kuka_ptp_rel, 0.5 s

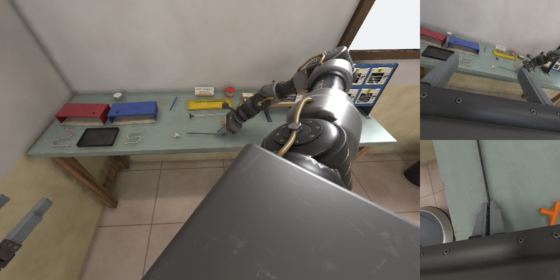R joints 58 89 -102 92 -12 17 -115, 416 -585 23, 52 33 -79, 53 -85 0, 3. L joints 35 37 -32 136 -40 -22 -98, 472 47 316, 47 -88 -10, -87 -48 14, 100. Torso joints 755. Camera 96 -64 649, 39 -54 -75, -81 -59 0

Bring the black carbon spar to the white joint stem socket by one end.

R: PTP_REL {A1 4.62, A2 -3.66, A3 6.70, A4 6.82, A5 -12.58, A6 -4.00, A7 -3.00}
R: GRIP(0.0)
L: PTP_REL {A1 7.23, A2 -4.51, A3 -7.51, A4 -18.37, A5 -8.04, A6 11.89, A7 -13.08}
L: GRIP(26.3)
